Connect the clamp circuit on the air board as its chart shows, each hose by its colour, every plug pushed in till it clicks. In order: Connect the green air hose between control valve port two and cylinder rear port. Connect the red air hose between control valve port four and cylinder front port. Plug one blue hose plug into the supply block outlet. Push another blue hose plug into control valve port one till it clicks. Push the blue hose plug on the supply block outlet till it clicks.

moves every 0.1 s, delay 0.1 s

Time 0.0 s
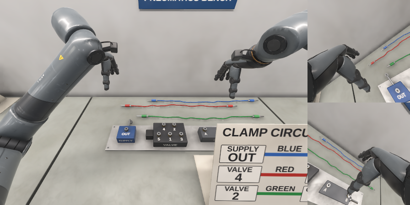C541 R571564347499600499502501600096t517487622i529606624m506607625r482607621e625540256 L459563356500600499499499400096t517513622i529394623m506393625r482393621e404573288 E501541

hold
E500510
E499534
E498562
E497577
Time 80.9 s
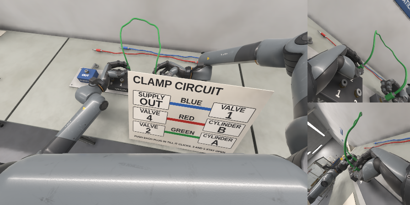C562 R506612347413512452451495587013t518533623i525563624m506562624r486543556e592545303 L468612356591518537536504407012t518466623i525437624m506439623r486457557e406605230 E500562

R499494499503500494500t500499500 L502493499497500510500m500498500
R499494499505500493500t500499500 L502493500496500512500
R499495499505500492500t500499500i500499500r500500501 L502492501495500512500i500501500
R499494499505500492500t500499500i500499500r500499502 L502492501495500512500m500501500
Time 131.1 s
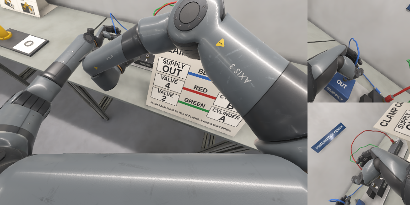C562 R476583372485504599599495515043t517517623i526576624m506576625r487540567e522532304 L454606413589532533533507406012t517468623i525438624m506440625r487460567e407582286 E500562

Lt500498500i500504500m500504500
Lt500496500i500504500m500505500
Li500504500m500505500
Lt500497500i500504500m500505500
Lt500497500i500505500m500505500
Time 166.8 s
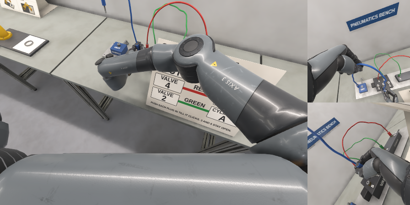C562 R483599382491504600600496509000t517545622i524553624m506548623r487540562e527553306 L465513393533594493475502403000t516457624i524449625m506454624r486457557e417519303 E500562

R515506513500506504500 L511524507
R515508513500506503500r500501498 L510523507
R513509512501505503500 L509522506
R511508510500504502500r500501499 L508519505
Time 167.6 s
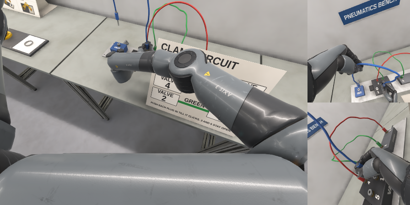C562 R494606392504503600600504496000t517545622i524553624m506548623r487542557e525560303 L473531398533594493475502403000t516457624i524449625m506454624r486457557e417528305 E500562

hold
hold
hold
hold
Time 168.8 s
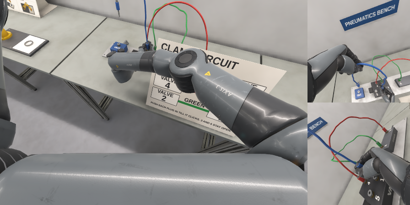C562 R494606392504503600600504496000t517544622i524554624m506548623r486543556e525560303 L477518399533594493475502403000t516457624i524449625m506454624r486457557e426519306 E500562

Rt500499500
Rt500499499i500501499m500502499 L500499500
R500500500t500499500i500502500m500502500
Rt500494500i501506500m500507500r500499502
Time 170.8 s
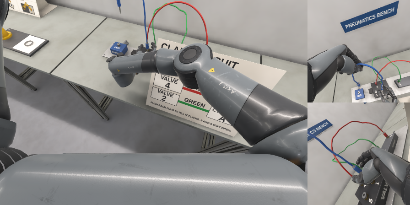C562 R494605387503504600600495498039t517519623i526574625m506574625r487540566e528558305 L477517399533594493475502403000t516457624i524449625m506454624r486457557e427518306 E500562

hold
hold
hold
hold
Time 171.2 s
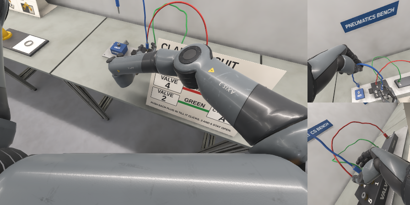C562 R494605387503504600600494498039t517519623i526574625m506574625r487540566e528558305 L477517399533594493475502403000t516457624i524449625m506454624r486457557e427518306 E500562

hold
hold
hold
hold
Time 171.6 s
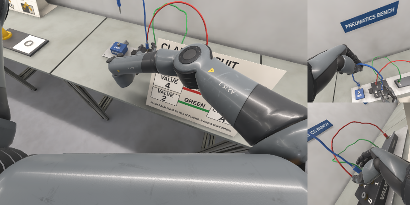C562 R494605387503504600600494497039t517519623i526574625m506574625r487540566e528558305 L477517399533594493475502403000t516457624i524449625m506454624r486457557e427518306 E500562

hold
hold
hold
hold
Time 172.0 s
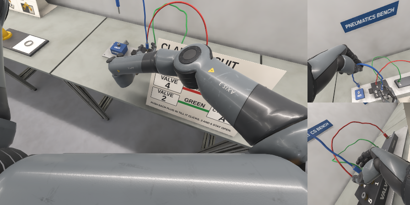C562 R494605387503504600600494497039t517519623i526574625m506574625r487540566e528558305 L477517399533594493475502403000t516457624i524449625m506454624r486457557e427518306 E500562

hold
hold
hold
hold
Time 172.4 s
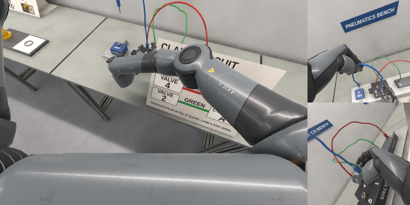C562 R494605387503504600600494498039t517519623i526574625m506574625r487540566e528558305 L477517399533594493475502403000t516457624i524449625m506454624r486457557e427518306 E500562

hold
hold
hold
hold
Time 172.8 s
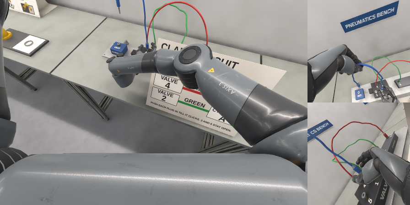C562 R494605387503504600600494498039t517519623i526574625m506574625r487540566e528558305 L477517399533594493475502403000t516457624i524449625m506454624r486457557e427518306 E500562

hold
hold
hold
hold
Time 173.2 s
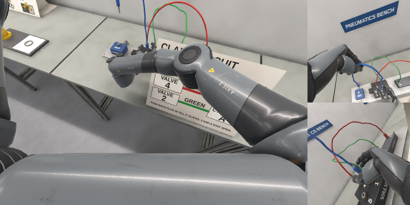C562 R494605387503504600600494497039t517519623i526574625m506574625r487540566e528558305 L477517399533594493475502403000t516457624i524449625m506454624r486457557e427518306 E500562

hold
hold
hold
hold
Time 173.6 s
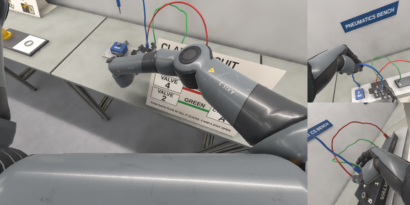C562 R494605387503504600600494497039t517519623i526574625m506574625r487540566e528558305 L477517399533594493475502403000t516457624i524449625m506454624r486457557e427518306 E500562

hold
hold
hold
hold
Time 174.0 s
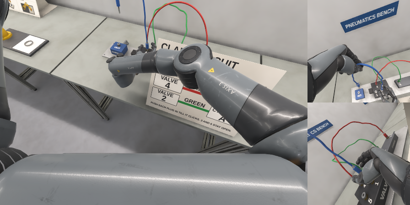C562 R494605387503504600600494497039t517519623i526574625m506574625r487540566e528558305 L477517399533594493475502403000t516457624i524449625m506454624r486457557e427518306 E500562

R500498499t500502500m500499500
R499497498t501507499i500497500m500496499r500501499
R500497498t500505500i500495500m500495500r500500501
Rt500504500m500495500r500500501
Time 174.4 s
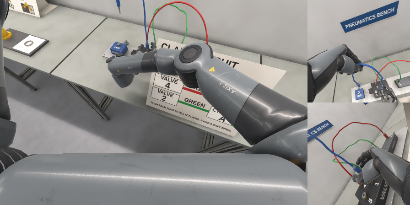C562 R494605386503504600600494497031t517524623i526572625m506571624r487540566e528557305 L477517399533594493475502403000t516457624i524449625m506454624r486457557e427518306 E500562

Rt500502500i500498500m500498500
Rt501512498i500494499m500494498r500500498
Rt500501500i500499500m500499500r500501500
Rt500505499i500496499m500496499r500500498
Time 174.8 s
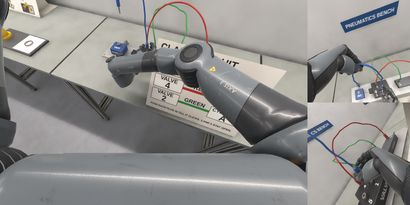C562 R494605386503504600600494497019t518531622i525567624m506566624r487540566e529557306 L477517399533594493475502403000t516457624i524449625m506454624r486457557e427518306 E500562

Rt499497501i500500501m500500501r500500501
Rt500501501i500497501m500496501
Ri500497501
Rt500503501i499494500m500495500
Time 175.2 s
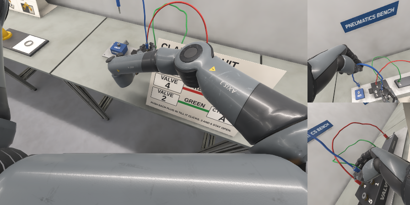C562 R494605386503504600600494497018t517530623i525565625m506564625r487540566e529557306 L477517399533594493475502403000t516457624i524449625m506454624r486457557e427518306 E500562

Rt500504500i499493499m500494499
Rt500505500i499493500m500494500
Ri500497499m500499499
Rt501516495i499493497m500495497r500500498
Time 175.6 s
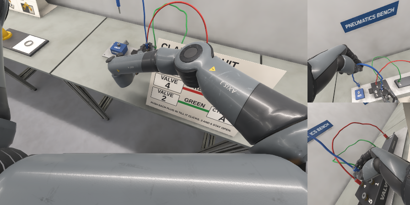C562 R494605386503504600600494497012t517531625i525560625m506559625r487540567e529557306 L477517399533594493475502403000t516457624i524449625m506454624r486457557e427518306 E500562

Rt503527489i499489495m500490494r500500497
Rt504531486i499486494m500487493r500500497
Rt504529487i499485494r500500497
Ri499484494m500486494r500500497
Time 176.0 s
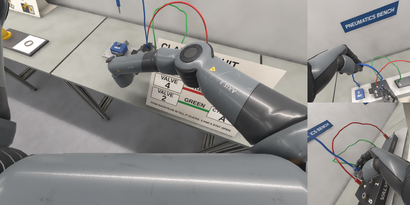C562 R494605386503504600600494498010t516534623i525560625m506560624r487540564e529557306 L477517399533594493475502403000t516457624i524449625m506454624r486457557e427518306 E500562

Rr500500497
Rr500500497
hold
Rm500485493r500501497
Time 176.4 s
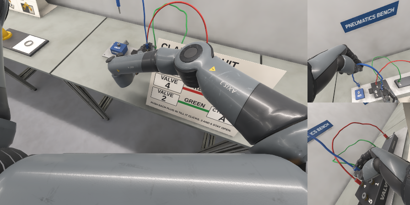C562 R494605386503504600600494498010t516534623i525560625m506560624r487540559e529557306 L477517399533594493475502403000t516457624i524449625m506454624r486457557e427518306 E500562

R500501500 L500500500
R499506499501500503500 L500506500
R499511498501500505500r500501499 L500513499
R499510499501500503500 L500517499
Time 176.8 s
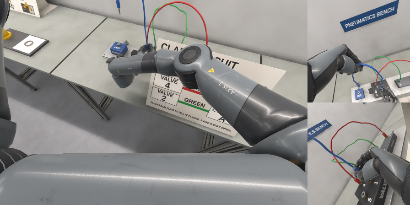C562 R494606386503504600600497497010t516534623i525560625m506560624r487541557e528558305 L477519399533594493475502403000t516457624i524449625m506454624r486457557e426519306 E500562

R499507499 L500520500
R500506499 L500521500
R500506500 L500520499
R500506500 L501517499
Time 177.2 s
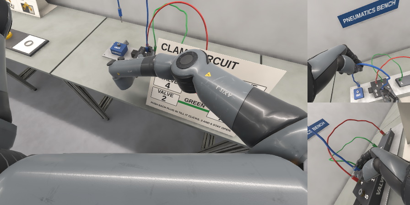C562 R494609386503502600600499497009t517534623i525560625m506559624r487542557e527561304 L477527399533594493475502403000t516457624i524449625m506454624r486457557e422525306 E500562

R499507499 L501513500
R499507499 L500508502
R499507500
hold
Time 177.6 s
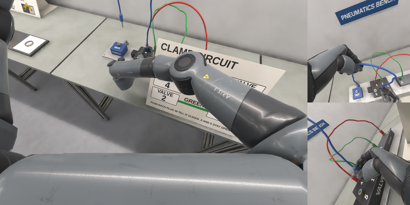C562 R494610387503501600600499497009t518534623i525561625m506559624r487542557e526562303 L477532399533594493475502403000t516457624i524449625m506454624r486457557e419529306 E500562

hold
hold
hold
L499501503
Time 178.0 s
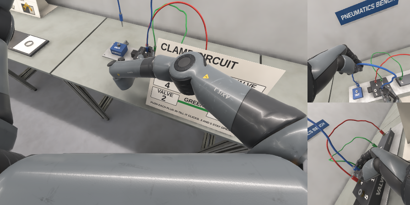C562 R494610387503501600600499497009t518534623i525561625m506559624r487542557e526562303 L477532399533594493475502403000t516457624i524449625m506454624r486457557e419529307 E500562

L499502504
hold
hold
hold
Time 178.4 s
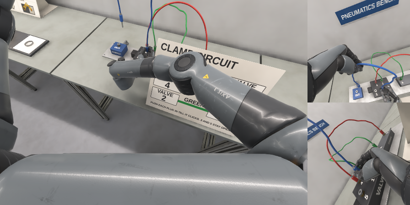C562 R494610387503501600600499497009t518534623i525561625m506559624r487542557e526562303 L477532400533594493475502403000t516457624i524449625m506454624r486457557e420529307 E500562

hold
hold
hold
R499503499498499499500
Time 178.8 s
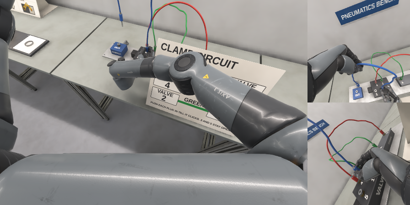C562 R494610387503501600600499497009t518534623i525561625m506559624r487542557e526562303 L477532400533594493475502403000t516457624i524449625m506454624r486457557e420529307 E500562

R500501499497500498500t501528489i499483494r500501500
R500501500
hold
R499503499
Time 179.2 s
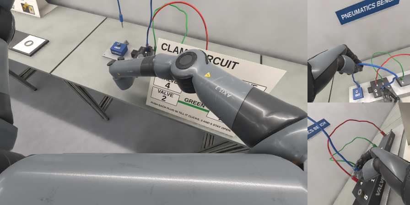C562 R494609386503504600600497497010t517534624i525560625m506559624r486543557e527561304 L477532400533594493475502403000t516457624i524449625m506454624r486457557e420528306 E500562

R499505499
R500507499 L500500501
R500508499499499500500
R499508500
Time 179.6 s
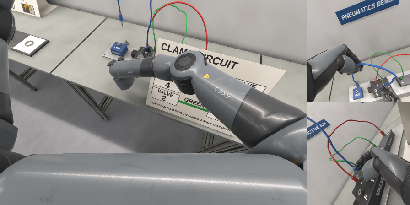C562 R494610386503503600600497497009t518534624i525561625m506559624r486543557e526562304 L477532400533594493475502403000t516457624i524449625m506454624r486457557e420528307 E500562

hold
hold
hold
R499503499 L499496502
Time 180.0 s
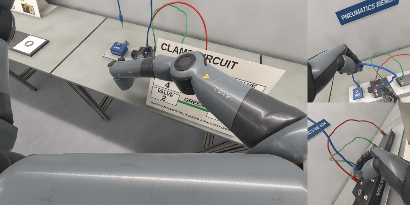C562 R494610387502502600600497498009t518534624i525561625m506559624r486543557e526562304 L477532400533594493475502403000t516457624i524449625m506454624r486457557e420528307 E500562

R499499499 L499490502
R499496499 L500485502e505488499
R500494499 L500481500
L500479499
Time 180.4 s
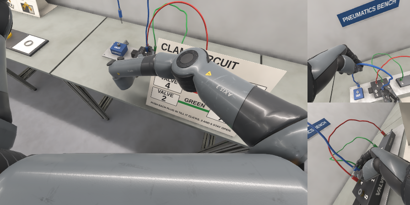C562 R494609386502504600600497498010t516533624i525560625m506559625r486543557e527560304 L477527400533594493475502403000t516457624i524449625m506454624r486457557e421525306 E500562

Rt502522492i499488496m500489495 L500480498
Rt501508498i500496499m500496499 L500485499
Rt500499500i500501500m500501500 L500492501
Rt500499500i500501500 L500496501
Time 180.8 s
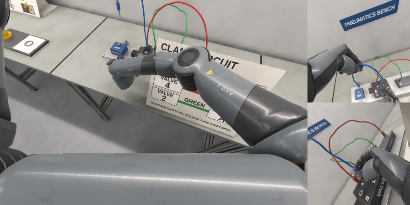C562 R494608386502504600600497498011t516532624i525560625m506560625r486543557e527559305 L477520400533594493475502403000t516457624i524449625m506454624r486457557e425521306 E500562

R500500500t500499500i500502500m500502500
Rt500499500i500502500m500502500
Rt500495499i501505499m500505499r500499501
Rt501495499m500505499r500499505
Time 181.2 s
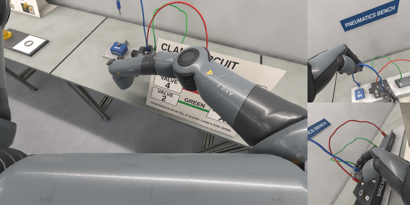C562 R494608386502504600600497498016t516530624i525563625m506563625r486543557e527559305 L477519400533594493475502403000t516457624i524449625m506454624r486457557e426520306 E500562

Rt501497500m500503500r500497507
Rr500498507
Rt500498500i500503500m500503500r500499505
R500499501500500499500t500496500i500505500m500505500
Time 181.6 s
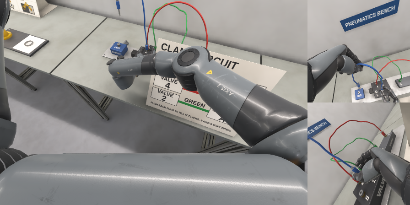C562 R494608386502504600600497498024t517526624i525567624m506567625r487540564e528559304 L477519400533594493475502403000t516457624i524449625m506454624r486457557e426520306 E500562

R500498502t500498500i500502500m500502500
R501498502500500499500t500494500i500505500m500505500r500500501
R501499502499500498500
Rt500496500
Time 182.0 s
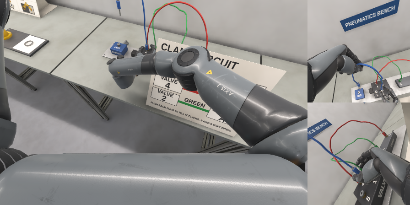C562 R494608387502504600600495498034t517521624i526572624m506572625r487540566e527559304 L477519400533594493475502403000t516457624i524449625m506454624r486457557e426520306 E500562

R500499500500500500500
hold
hold
hold
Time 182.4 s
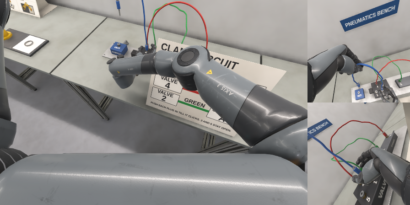C562 R494607387502505600600494498038t516519624i526574624m506574625r487540567e527559305 L477519400533594493475502403000t516457624i524449625m506454624r486457557e426520306 E500562

hold
L500499499
L501499498
L501499498
hold
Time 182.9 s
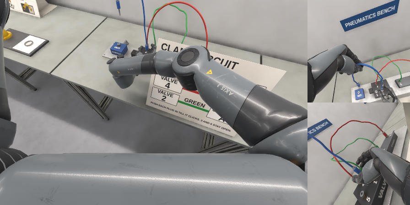C562 R494607387502505600600495498038t516519624i526574624m506574625r487540567e527559304 L477519399533594493475502403000t516457624i524449625m506454624r486457557e426520306 E500562

hold
hold
hold
hold
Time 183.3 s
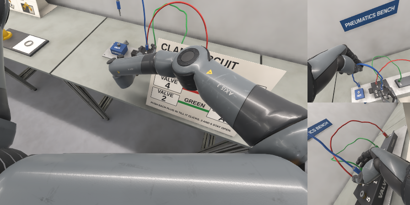C562 R494607387502505600600495498038t516519624i526574624m506574625r487540567e527559304 L477519399533594493475502403000t516457624i524449625m506454624r486457557e425520306 E500562

hold
hold
hold
hold
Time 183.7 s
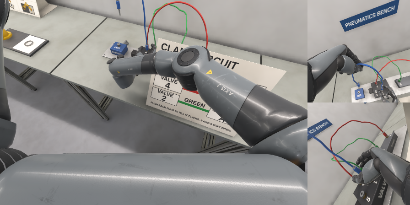C562 R494607387502505600600495498038t516519624i526574624m506574625r487540567e527559305 L477519399533594493475502403000t516457624i524449625m506454624r486457557e426520306 E500562

R500501500 L501501499
R500502500 L501502499
R500502500 L500502500
R500502500 L500503500
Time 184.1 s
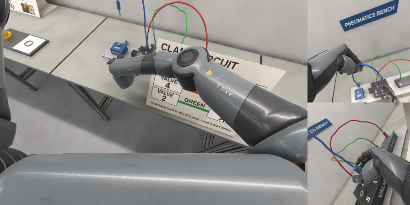C562 R494608387502505600600495498038t516519624i526574624m506574625r487540567e527559304 L477520399533594493475502403000t516457624i524449625m506454624r486457557e425520306 E500562

R500503499 L501504500
R501504499 L500503500
R501504500 L500503499
R500503500 L500504499
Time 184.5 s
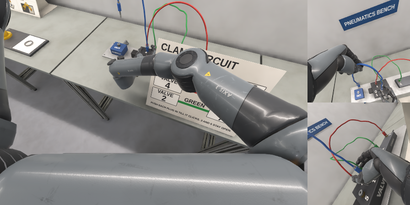C562 R494609387502505600600494498038t516519624i526574624m506574625r487540567e527560304 L477521399533594493475502403000t516457624i524449625m506454624r486457557e425521306 E500562

R499503500 L500505499
R500503500 L500505500
R500503500 L500505500
R501502500 L500505499
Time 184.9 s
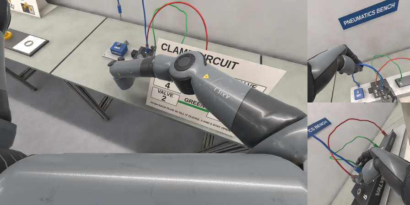C562 R494611387502505600600494498038t516519624i526574624m506574625r487540567e526562303 L477523399533594493475502403000t516457624i524449625m506454624r486457557e423523306 E500562

hold
hold
R500500500 L501500500
hold
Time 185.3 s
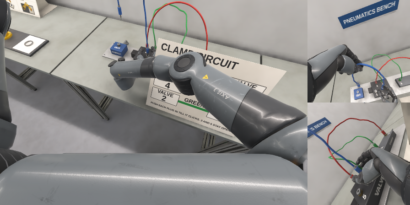C562 R494611387502505600600494498038t516519624i526574624m506574625r487540567e526562303 L477525399533594493475502403000t516457624i524449625m506454624r486457557e422524306 E500562

hold
R500500499
hold
hold
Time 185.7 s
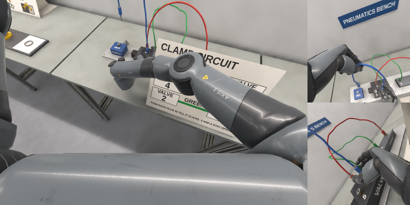C562 R494611387502505600600495498038t516519624i526574624m506574625r487540567e526562303 L478525399533594493475502403000t516457624i524449625m506454624r486457557e423524306 E500562

hold
R500500499t500502500i500499500m500499500
R500500497t501508499i500498500m500497499r500500499
Rt500504500i500499500m500498500r500501500
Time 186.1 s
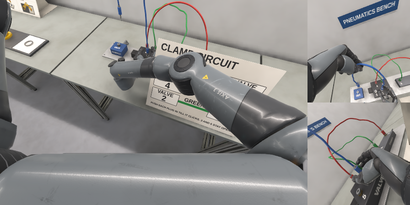C562 R494611387502505600600494498038t516519624i526574624m506574625r487540567e526562303 L478525399533594493475502403000t516457624i524449625m506454624r486457557e423524306 E500562

Rt500505500i500496500m500496500r500500501
Rt500503500m500496500r500500501
Rt500504500i500496500m500496500
Rt500504500i500496500m500496500
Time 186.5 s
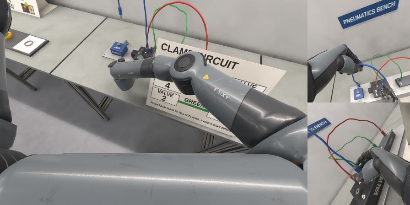C562 R494611386502505600600494498026t517526624i526570624m506569624r487540567e526562303 L478525399533594493475502403000t516457624i524449625m506454624r486457557e423524306 E500562

Ri500496500m500496500
Rt500504500i500496500m500496500
Rt500504500i500496500m500496500
Rt500504500i500496500m500496500
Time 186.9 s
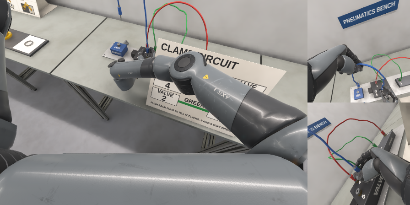C562 R494611386502505600600494498017t517531624i525565624m506564624r487540567e526562303 L478525399533594493475502403000t516457624i524449625m506454624r486457557e423524306 E500562

Rt500504500i500496500m500496500
Rt500499500i500501500m500495500
Rt501508498i500497499m500497499r500500499
Rt502519493i499492497m500493496r500500497
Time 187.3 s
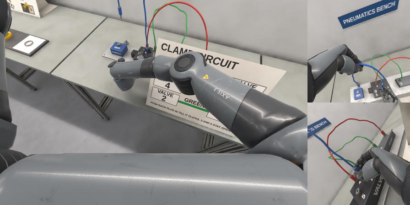C562 R494611386502505600600494498014t517531624i525563625m506561625r487540567e526562303 L478525399533594493475502403000t516457624i524449625m506454624r486457557e423524306 E500562

Rt503529488i499487496m500489494
Rt503528488i499486495m500487494r500500497
Ri499485495m500487494r500500497
Rr500500497
